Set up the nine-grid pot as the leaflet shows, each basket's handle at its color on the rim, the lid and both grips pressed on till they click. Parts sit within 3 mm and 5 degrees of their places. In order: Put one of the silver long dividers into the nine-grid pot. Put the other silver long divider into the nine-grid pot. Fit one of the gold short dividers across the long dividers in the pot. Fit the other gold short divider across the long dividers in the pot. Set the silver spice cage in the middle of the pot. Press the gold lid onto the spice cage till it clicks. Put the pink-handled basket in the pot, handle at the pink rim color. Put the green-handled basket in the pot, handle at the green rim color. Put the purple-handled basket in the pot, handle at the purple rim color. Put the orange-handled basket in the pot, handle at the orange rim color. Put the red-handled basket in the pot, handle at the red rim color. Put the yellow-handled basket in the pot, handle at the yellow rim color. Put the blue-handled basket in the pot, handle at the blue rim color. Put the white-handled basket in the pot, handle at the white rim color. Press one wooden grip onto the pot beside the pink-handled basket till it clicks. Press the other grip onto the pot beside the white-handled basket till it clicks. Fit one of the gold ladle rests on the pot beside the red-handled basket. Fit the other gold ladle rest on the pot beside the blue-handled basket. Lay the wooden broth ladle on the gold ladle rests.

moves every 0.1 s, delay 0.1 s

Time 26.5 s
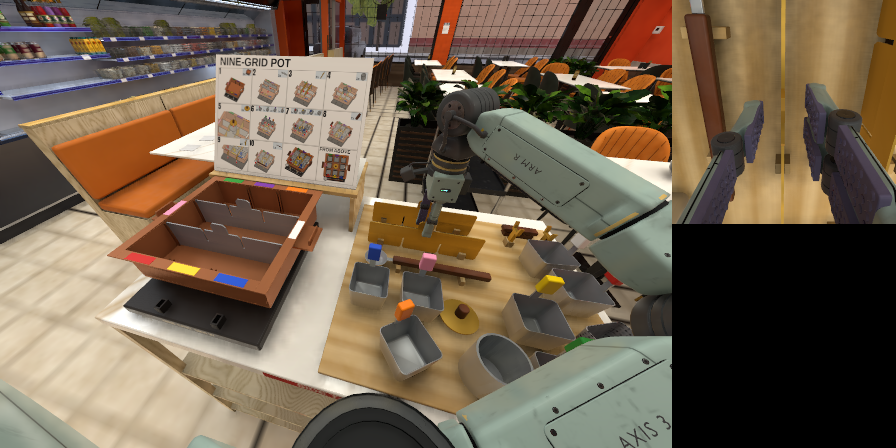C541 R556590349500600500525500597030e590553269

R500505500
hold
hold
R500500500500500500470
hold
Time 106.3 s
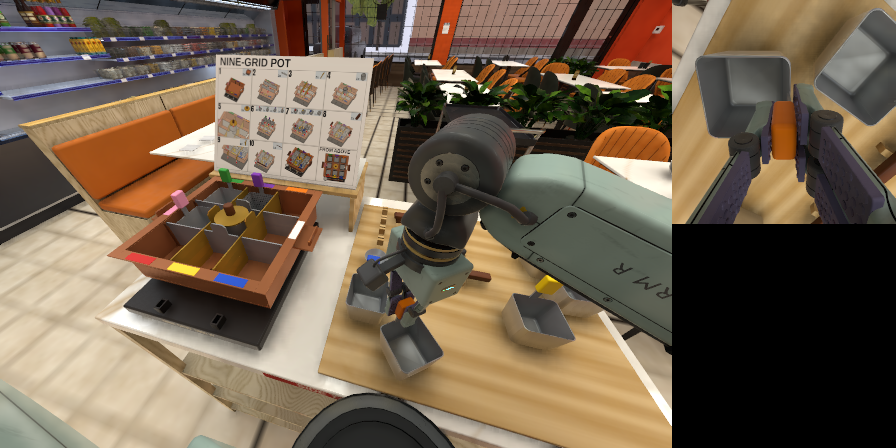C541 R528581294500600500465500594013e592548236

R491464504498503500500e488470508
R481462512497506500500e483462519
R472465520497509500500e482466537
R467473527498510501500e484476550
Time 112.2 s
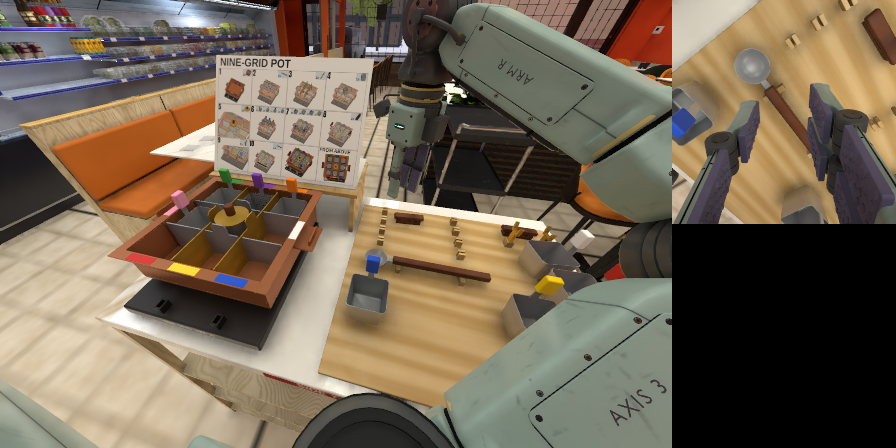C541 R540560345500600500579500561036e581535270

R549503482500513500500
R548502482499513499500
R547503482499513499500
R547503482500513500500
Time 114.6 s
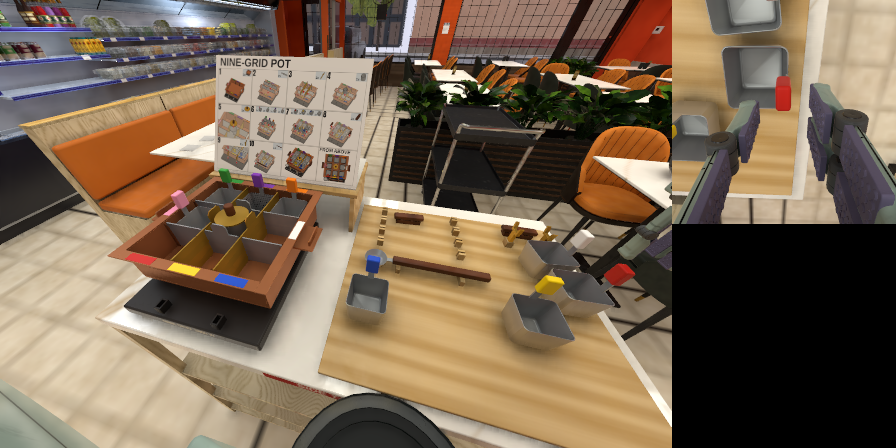C541 R629569311500600500598500480036e591546237

R500523500
R499526500
R499526499
R500523500
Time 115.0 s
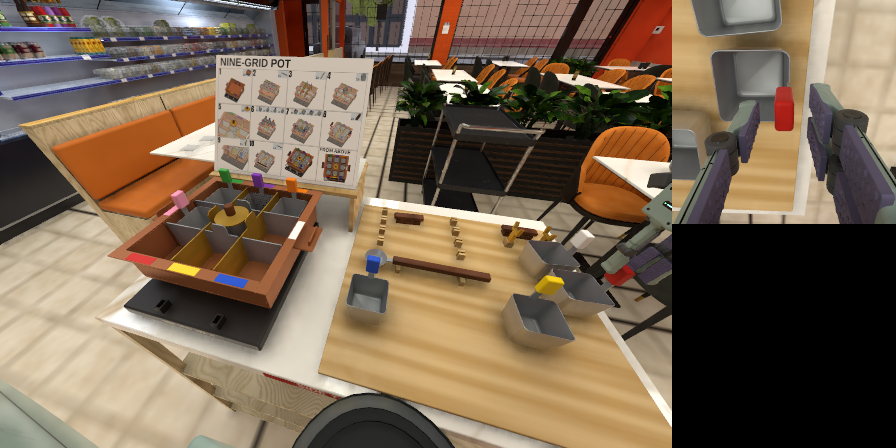C541 R629580310500600500598500480036e593551234

R500517500e501504495
R500511500e499498496
R500504500e499497498
hold
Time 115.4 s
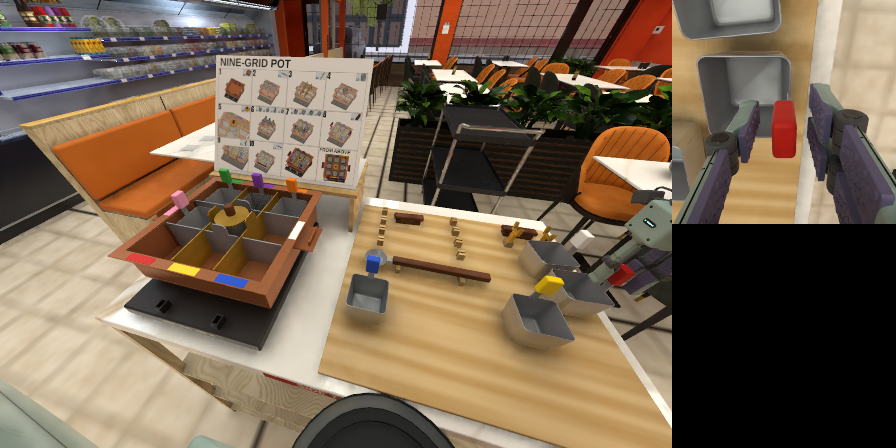C541 R629586310500600500598500480036e593552232

hold
R500501500500501500464
hold
R500500500500500500500
hold
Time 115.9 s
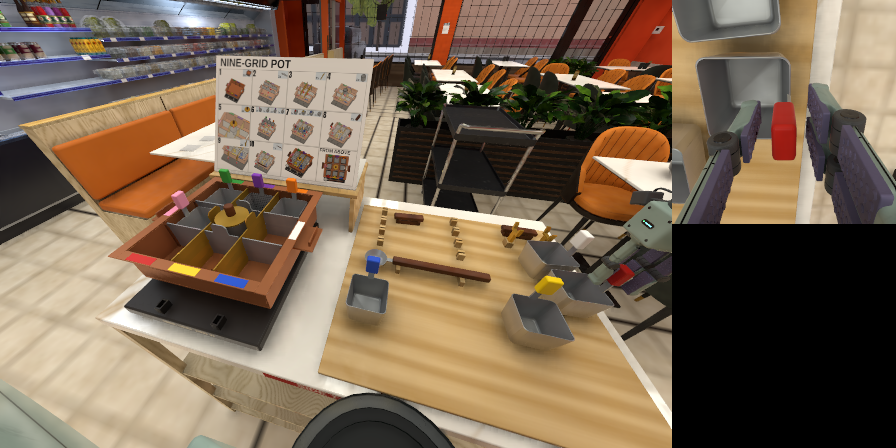C541 R629586311500600500598500479028e593552232

hold
hold
hold
hold
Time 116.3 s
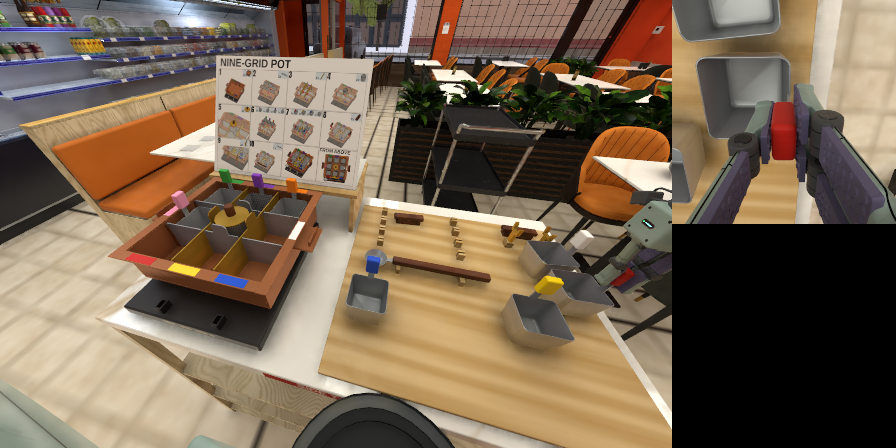C541 R629586311500600500598500479013e593552232

hold
hold
R500490500
R500479500500499500500
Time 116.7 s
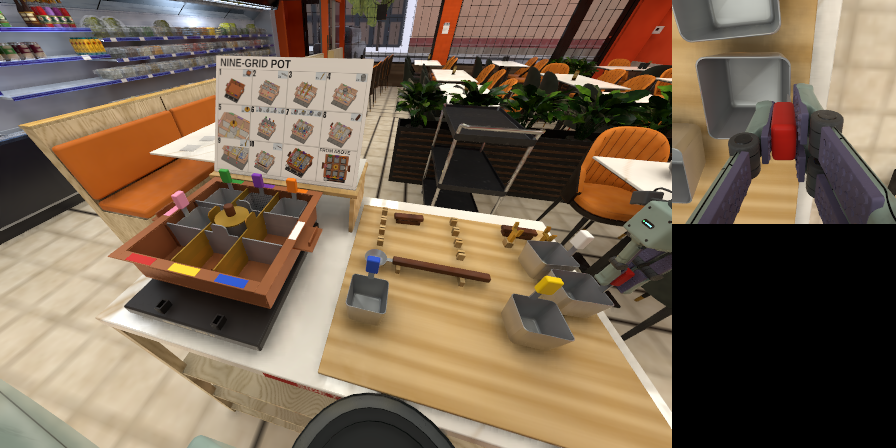C541 R629586310500600500598500479013e592551232

R497467501501496500500
R493458502502491499500
R485452505504480498500
R475451508506470498500
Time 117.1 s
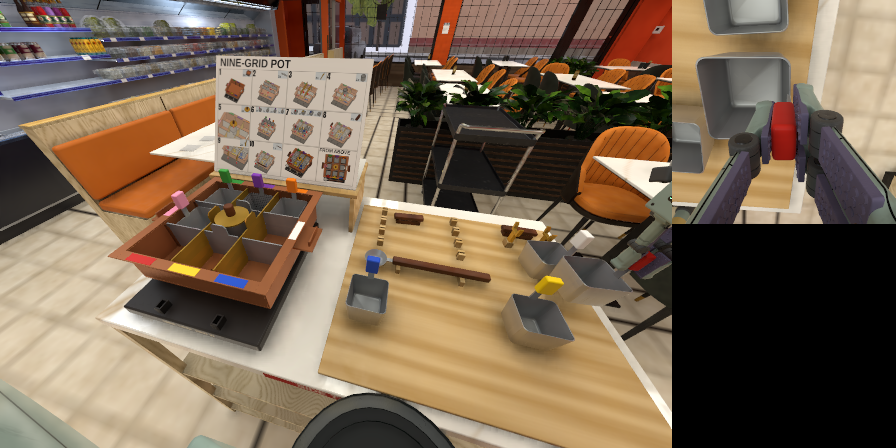C541 R627570311501600503599499490013e590544235

R468456509506464497500e496492502
R464466509506463496500e499499501
R459474508505462495500e500500499
R455481507503463495500
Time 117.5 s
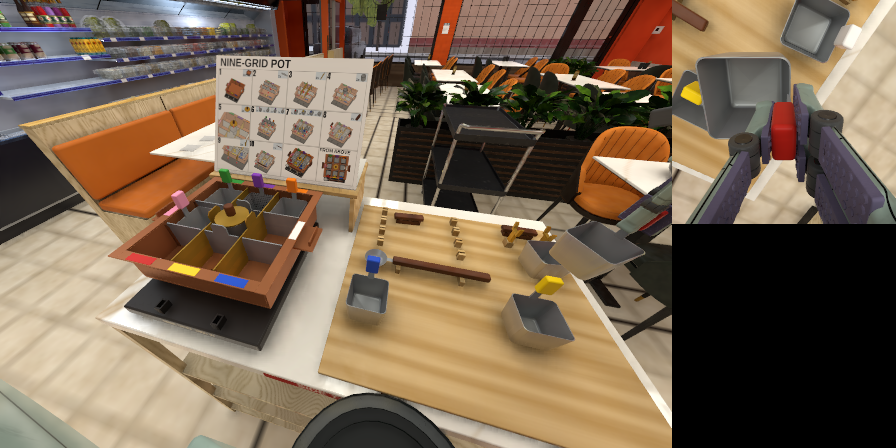C541 R612552315503599513590492543013e589541235

R449487505502463495500
R443492505501462494500e499499500
R439496504499463494500e498496503
R436498503498463495500e499496509
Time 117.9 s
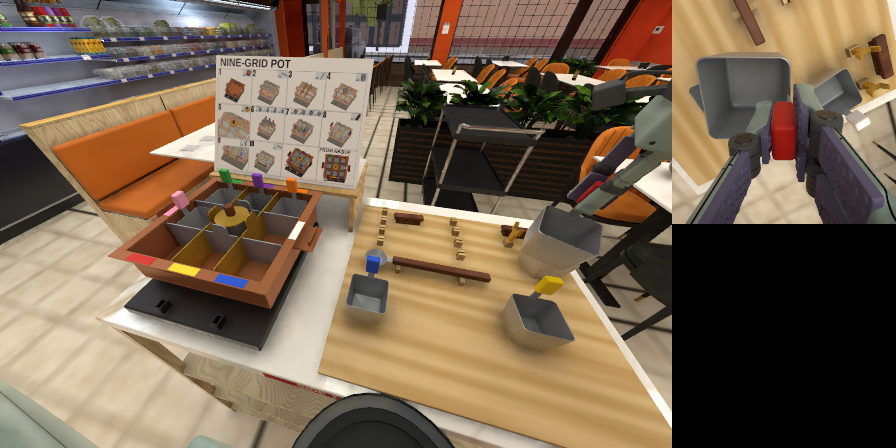C541 R589547317504598517552483584013e588540235

R434500502497462496500e498494514
R434500501496463496500e497492519
R433500501495463496500e496490525
R432500501495463496500e494488531
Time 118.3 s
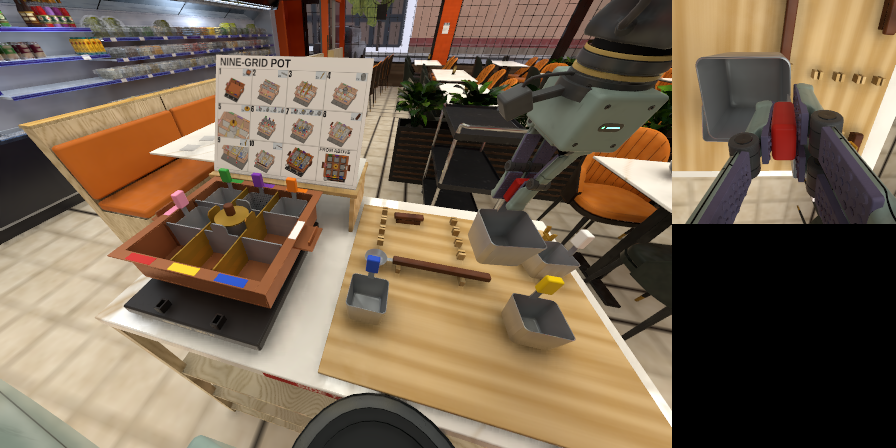C541 R560546318503599515497486599013e587537243

R432500500495464497500e492489536
R432499500495463498500e489489541
R433500500496463498500
R433500501496464499500
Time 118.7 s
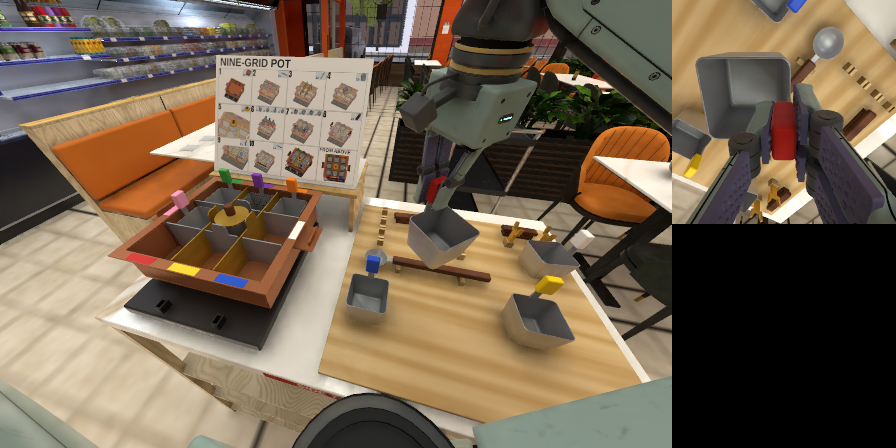C541 R531546318502600509444494583013e582532260

R434500501497465499500
R433500501498464499500e472489550
R433500501498463500500e467489548
R432500501498463500500e461492551
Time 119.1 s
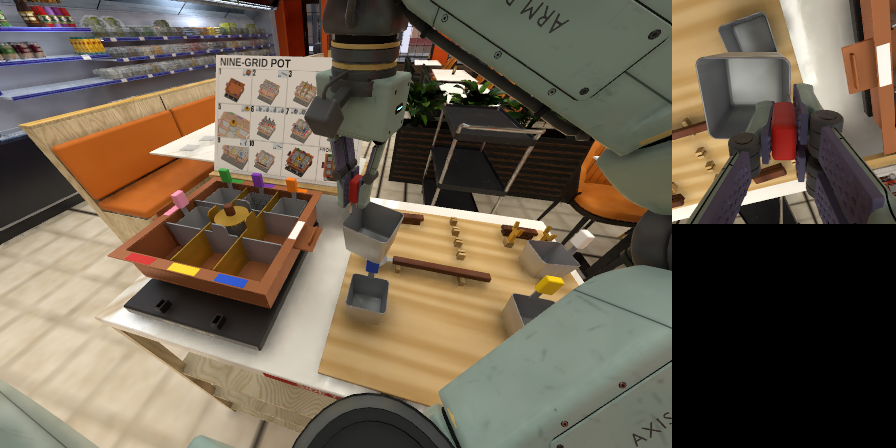C541 R502546318501600506409499541013e570527282

R432500501498464500500e455497553
R433499501499464500500e450501552
R432499501500463500500e444502548
R434500501500464500500e442503540
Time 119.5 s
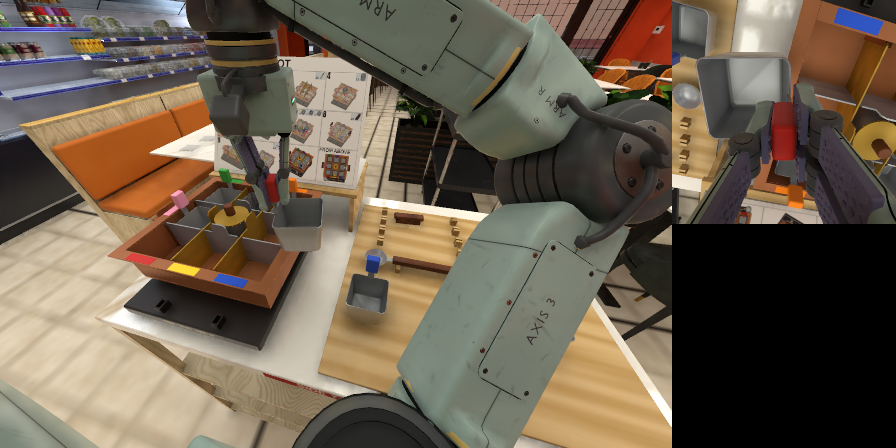C541 R472545318500600503401501486013e548526304

R433501501499463501500e438504535
R433502503499463501500e435508531
R433506505500463500500e433510524
R434509506500463500500e435509515
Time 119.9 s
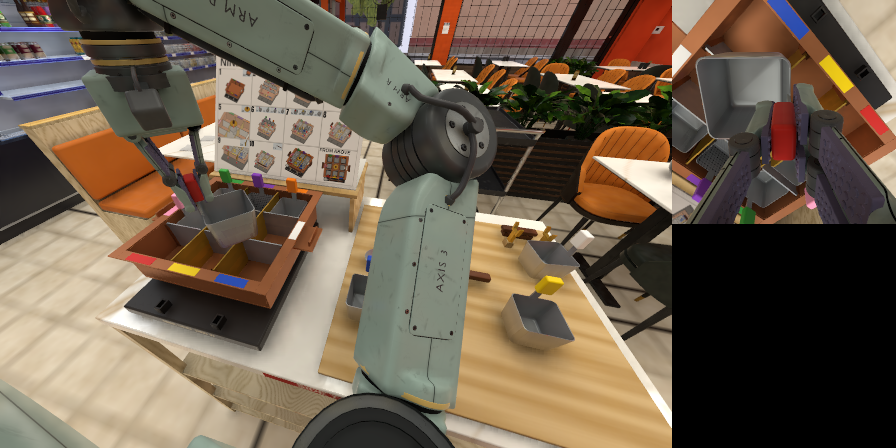C541 R443546319499600501424500435013e519529317

R438513507500464500500e440510509
R443518507500466500500e446512506
R459521506500475500500e463512505
R477519505500486500500
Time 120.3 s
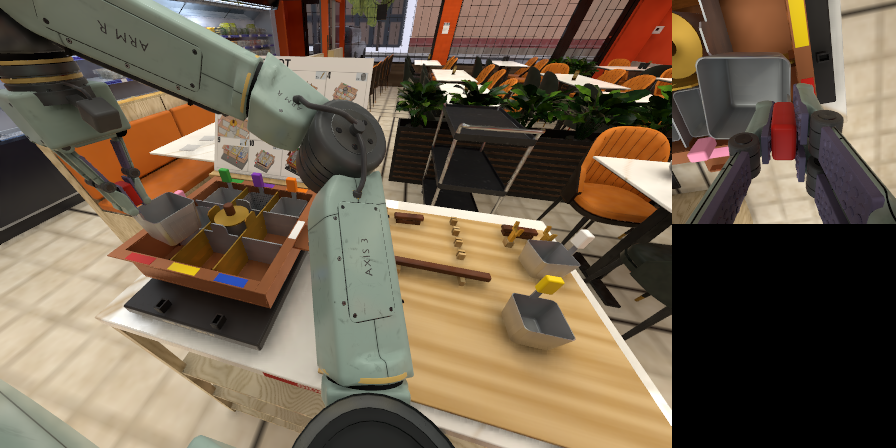C541 R418552321501600500467500406013e496533320

R491511503
R497504502500499501500
hold
hold
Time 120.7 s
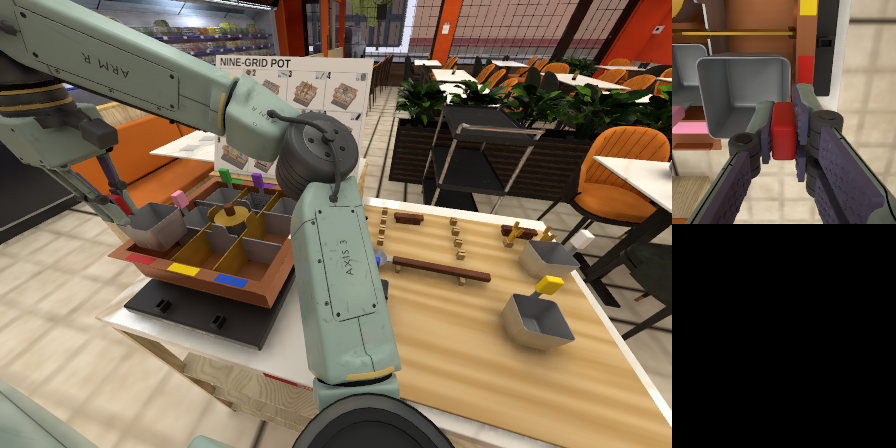C541 R414556322500600500475500403013e495535321

R500510500
R500521500501500500500
R501530501
R501533501
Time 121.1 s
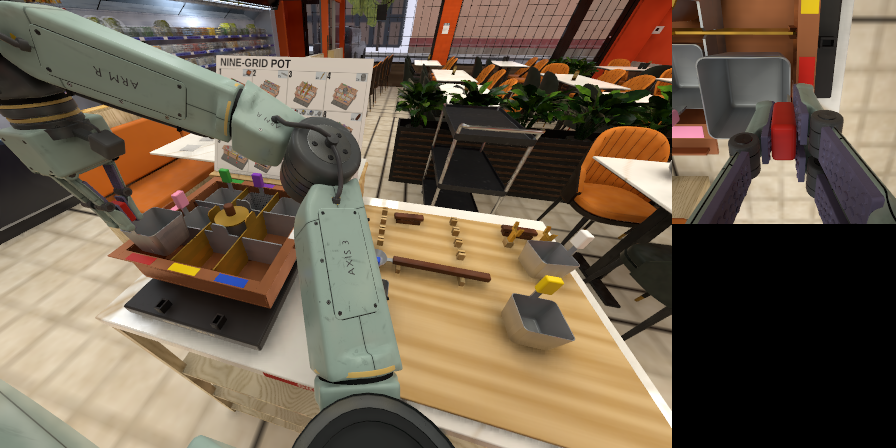C541 R414562322500600501475501403013e497539323

R500529500
R500521500
R500513500
R500508500500500500511
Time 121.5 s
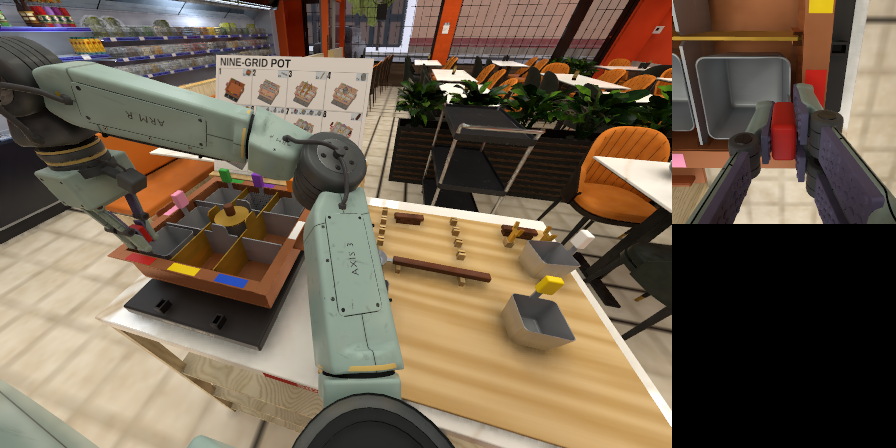C541 R414574322500600501475501403013e499544326

R500504500
hold
hold
hold
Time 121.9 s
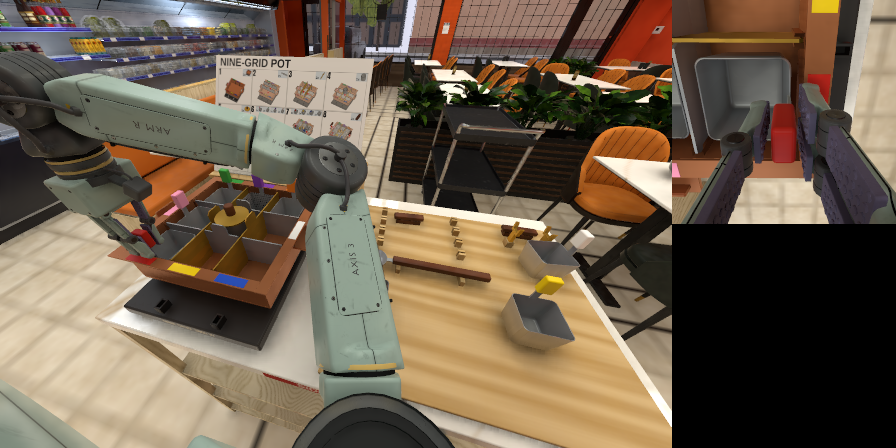C541 R414575322500600501475501403024e499544326

hold
R500490500
R500479500
R503471499500502500500
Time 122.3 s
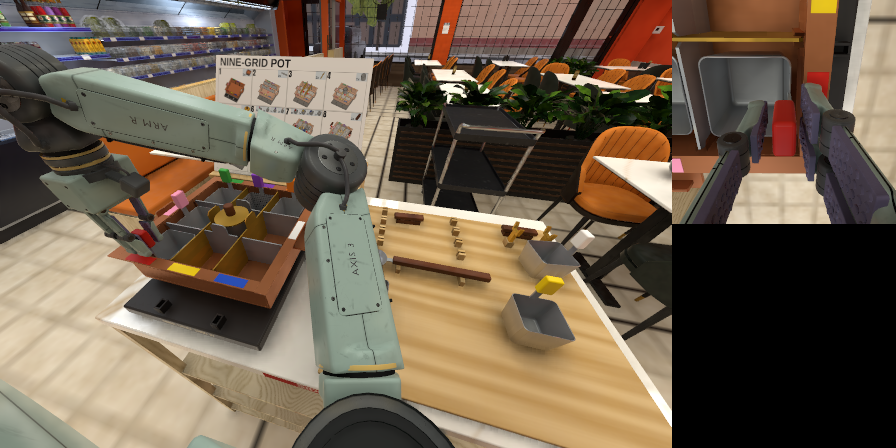C541 R414571322500600501475500403024e498542325

R509469499500505500512
R529472496499516500500
R550478494499527500500
R562487492500532500500e562486490
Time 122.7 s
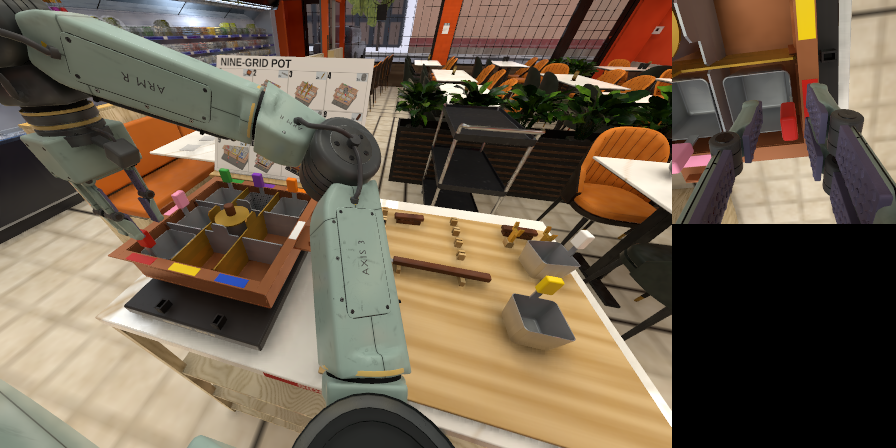C541 R426559321500600500453500412036e509535322

R565494492500534500500e568489485
R567499493499534500500e569494481
R568502494499534499500e568498476
R568504494499534499500e566500471
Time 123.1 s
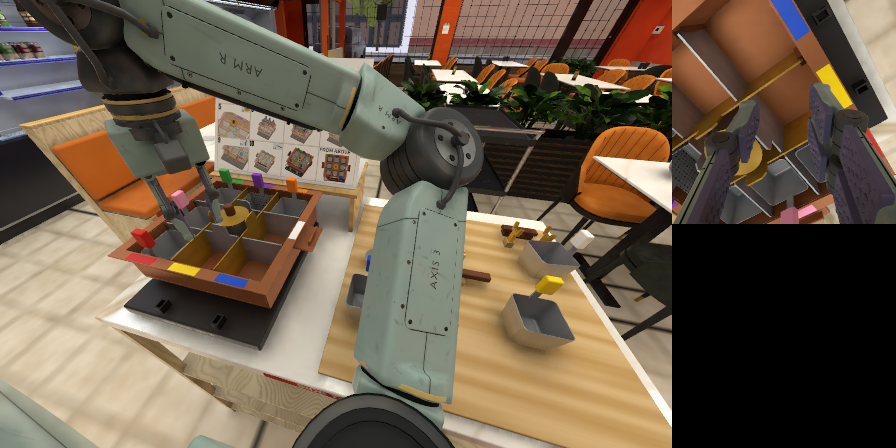C541 R455557318499600501416499446036e538532314

R567504494499533499500e562503466
R568504494499534499500e561506460
R568504494499534499500e556509456
R568504493499534499500e553511451
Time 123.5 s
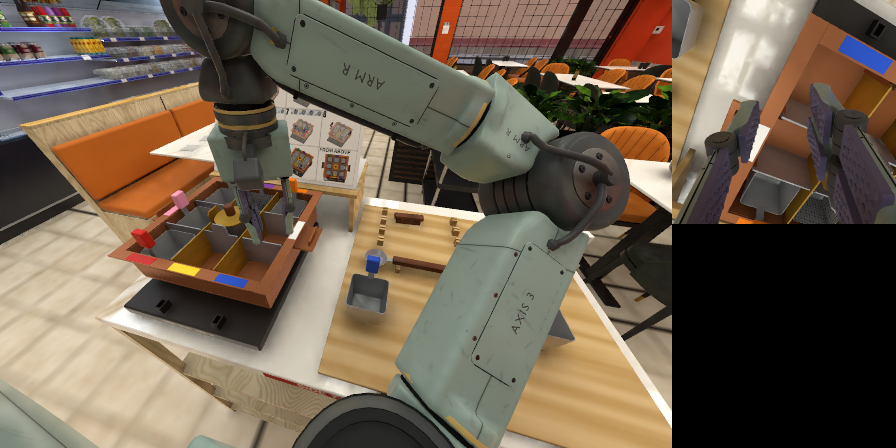C541 R484559315499600501400499494036e565535297

R567504493499533499500e546512448
R567504494499533499500e541513445
R567504494499533499500e535514443
R566503494499533499500e528510438
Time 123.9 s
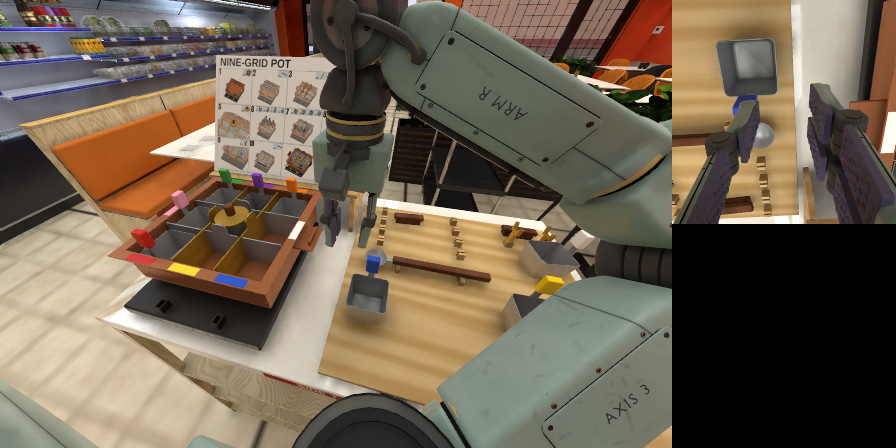C541 R514561312499600500410499543036e584541273

R567504494499533499500e519502430
R568504494500534499500e509494423
R568504494500534499500e502494431
R568504494500534499500e500501446
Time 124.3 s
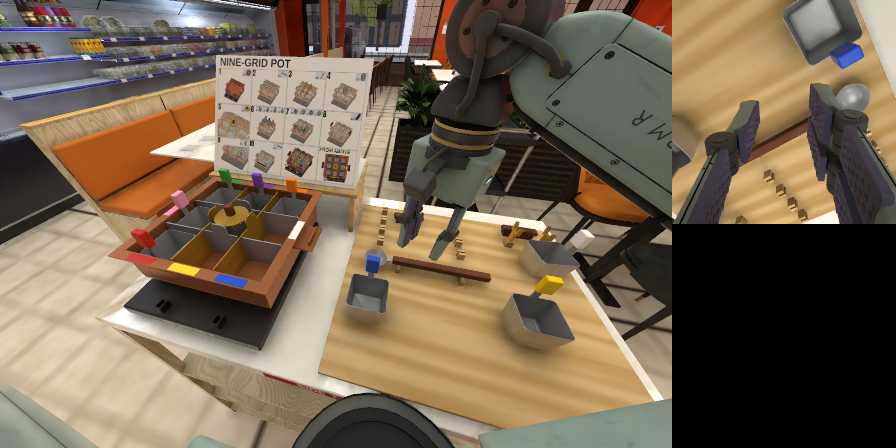C541 R543562310499600500442500581036e589541243

R567505494500533499500e499505459
R568505494500533499500e498506467
R566505494500532499500e497504474
R565506494500532499500e497502479
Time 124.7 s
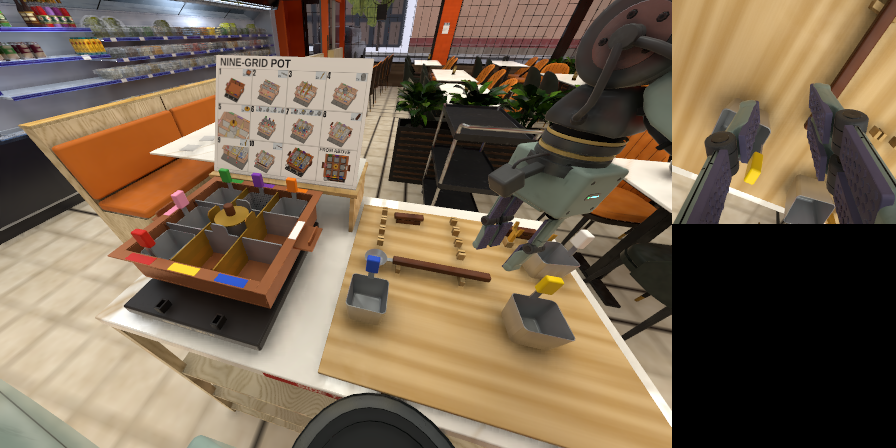C541 R572564307499600500488500599036e588543228

R560507495500530499500e497500486
R546509497500523499500
R529509498500514499500
R515506499500507499500
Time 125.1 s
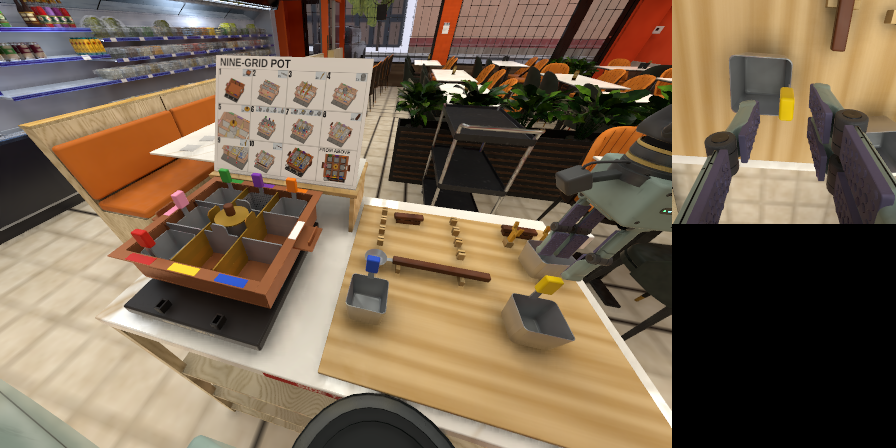C541 R592567305499600500523501597036e588544223

hold
hold
hold
R500509501
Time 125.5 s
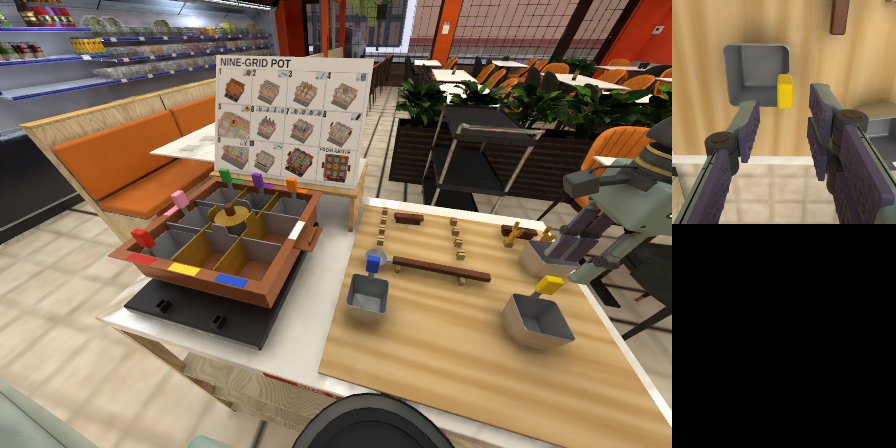C541 R593568305500600500524500597036e588544223

R500518501
R500523501e499504491
R500525500e496498489
R499524500e498501491
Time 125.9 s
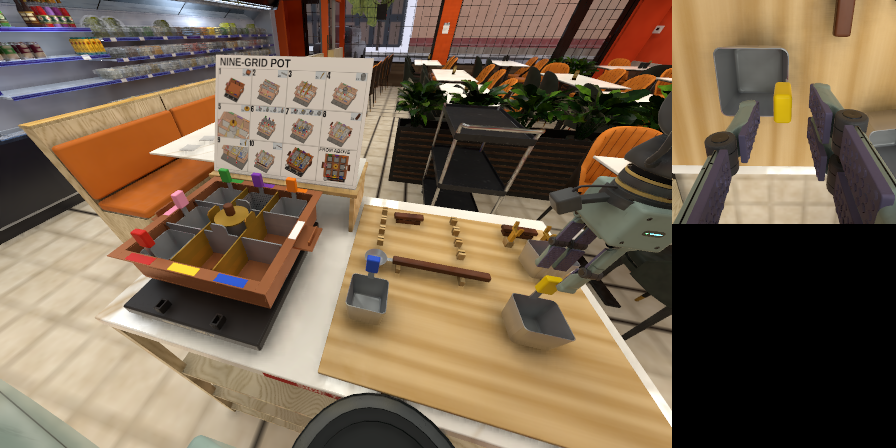C541 R593577305500600500524500597036e588546220

R500523500e501507493
R500517500
R500511500
R500505500
